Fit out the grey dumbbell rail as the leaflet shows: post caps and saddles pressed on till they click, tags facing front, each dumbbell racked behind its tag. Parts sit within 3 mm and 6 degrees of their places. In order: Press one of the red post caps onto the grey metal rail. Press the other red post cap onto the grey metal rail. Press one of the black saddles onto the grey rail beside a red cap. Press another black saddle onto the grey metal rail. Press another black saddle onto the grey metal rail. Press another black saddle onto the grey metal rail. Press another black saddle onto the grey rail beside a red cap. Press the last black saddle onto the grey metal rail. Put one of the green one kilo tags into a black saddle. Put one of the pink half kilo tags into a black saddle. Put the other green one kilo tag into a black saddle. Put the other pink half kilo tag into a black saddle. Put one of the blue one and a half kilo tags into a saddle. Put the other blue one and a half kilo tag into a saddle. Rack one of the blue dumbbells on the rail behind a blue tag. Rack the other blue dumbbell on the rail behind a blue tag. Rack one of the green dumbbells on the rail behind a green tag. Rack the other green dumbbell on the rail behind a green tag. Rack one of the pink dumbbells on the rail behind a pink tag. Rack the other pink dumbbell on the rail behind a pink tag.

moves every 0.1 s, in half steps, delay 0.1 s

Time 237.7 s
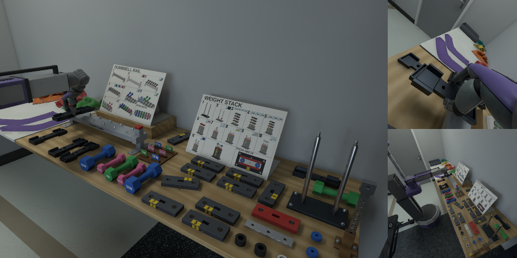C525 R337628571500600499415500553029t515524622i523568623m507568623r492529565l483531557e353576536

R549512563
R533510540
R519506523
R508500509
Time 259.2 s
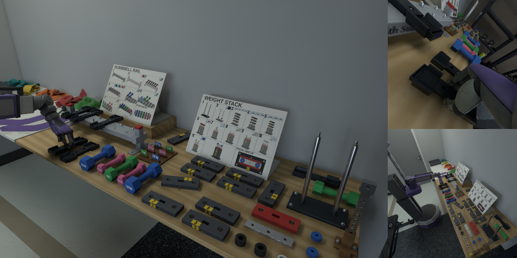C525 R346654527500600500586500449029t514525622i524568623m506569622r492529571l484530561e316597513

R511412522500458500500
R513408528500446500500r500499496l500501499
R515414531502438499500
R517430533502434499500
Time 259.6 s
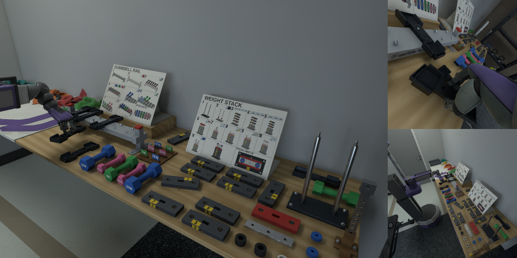C525 R348637531499600500597501475029t514525622i524568623m506569622r492528568l484530558e316584510

R517450533502432499500r500500497l500501499
R518468535502430499500
R516486536502432499500
R518496535503432500500
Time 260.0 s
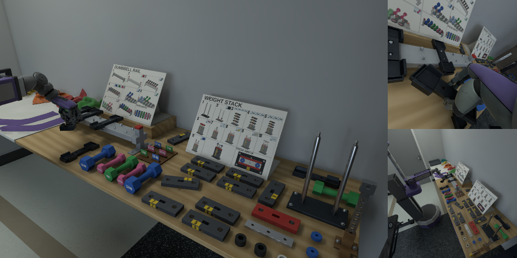C525 R351626538500600499598500522029t514525622i524568623m506569622r492528565l483531557e319575504

R518500535501430502500
R517500533503432500500
R516498536503432500500
R516500536503430500500
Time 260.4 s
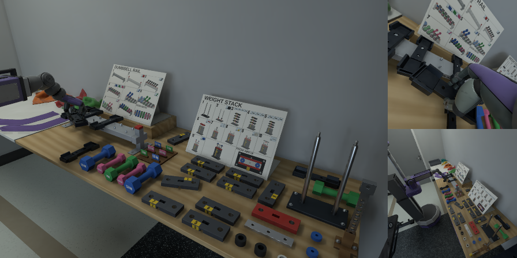C525 R354626546500600499576501565029t514525622i524568623m506569622r492528565l483531556e327574502

R518500535501432502500
R518500535501432502500
R518498535501432502500
R518498535501430502500
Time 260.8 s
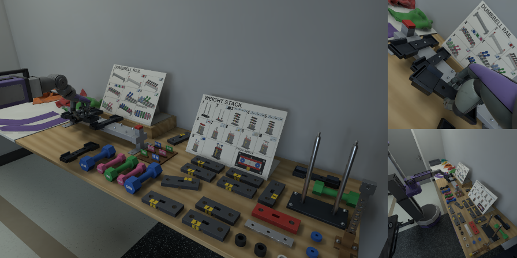C525 R357626553500600499538501593029t514525622i524568623m506569622r492528565l483531556e339574504

R518500535501430502500
R516500536501432502500
R516500536501432502500
R516500536501432502500
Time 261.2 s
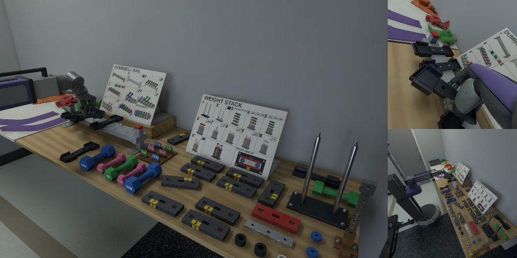C525 R360626561501600499490501599029t514525622i524568623m506569622r492528565l483531556e354574512

R518500535500432503500
R516500536500432503500
R518502535500432503500
R515510531500440503500
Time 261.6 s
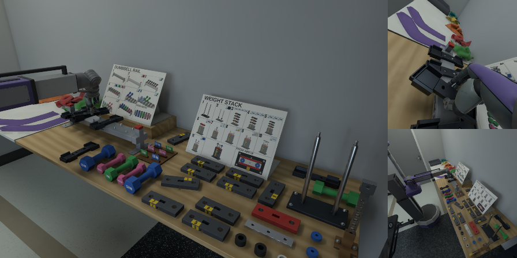C525 R364626568501600500445501583029t514525622i524568623m506569622r492528565l483531556e368575526

R513520525500450503500
R508522519500464500500
R506518511500476500500
R503510503500486500500
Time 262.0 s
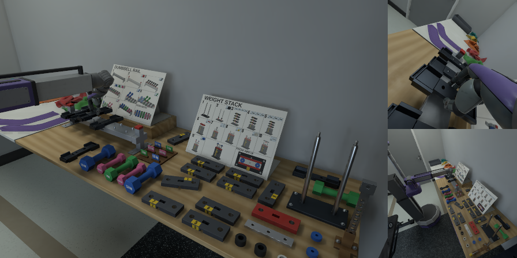C525 R366629574500600500419500558029t514525622i524568623m506569622r492528565l483531556e377578539

hold
hold
hold
hold
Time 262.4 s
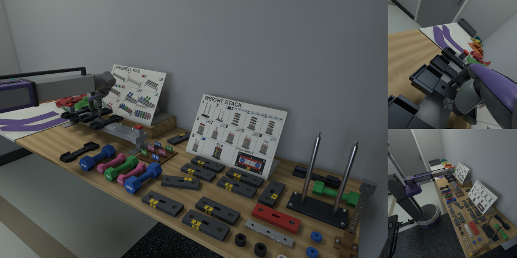C525 R366631575500600500415500553029t514525622i524568623m506569622r492528565l483531556e379579541

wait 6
R499496498
hold
R500496497
Ri498484496m500489497r500501498
hold
R499500498498500501500
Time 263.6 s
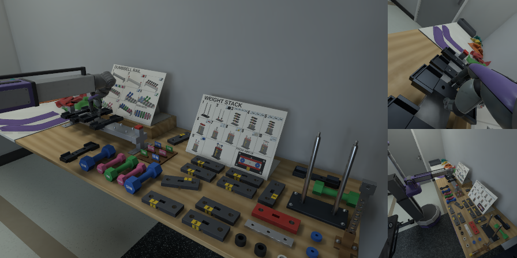C525 R366631575500600500415500553029t514525622i524568623m506569622r492528565l483531556e379579541

R499506498497500503500
R499510498498500504500
R500510497
R500506497
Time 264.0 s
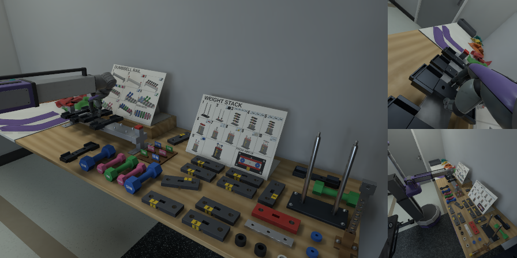C525 R366632575499600499415500553028t514525622i524568623m506568623r492529564l483531556e379581542

R499504498
R497506500
R499510498500502500500
R500516497
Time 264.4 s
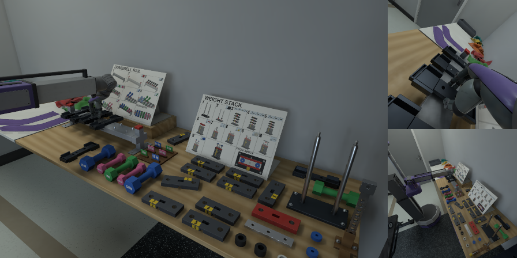C525 R366634575498600499415499553028t514525622i524568623m506568623r492529564l483531556e379582542

R500520497
R500520497
R500522497
R502524499
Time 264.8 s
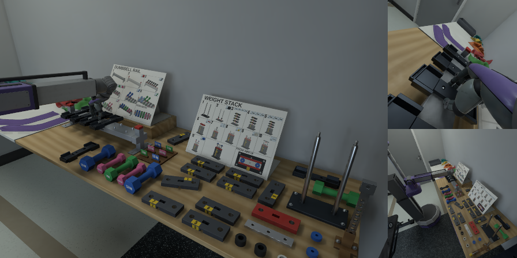C525 R366637575498600499416499554028t514525622i523567623m506568623r492529564l483531556e379585542

hold
R500516497
R500504497
R500496497
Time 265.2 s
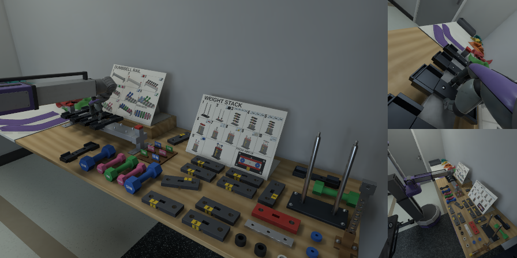C525 R366637575498600499416499554028t514524621i523567623m506568623r492529564l483531556e379585542

R500490497i499486497m500489496
R500488497
hold
hold
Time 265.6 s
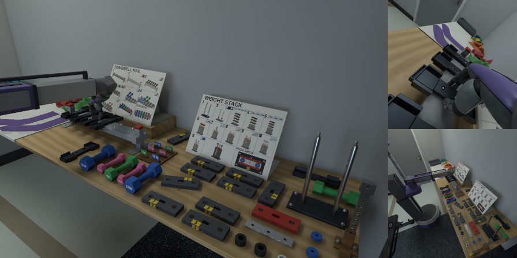C525 R366636575498600499416499554029t514524622i524568623m506568623r492529564l483531556e379584542

hold
R500494497t501513497i499492499m500494498
R500498497t500499500i500499500m500499500r500500501
Ri500501500m500501500r500500501
Rr500500499
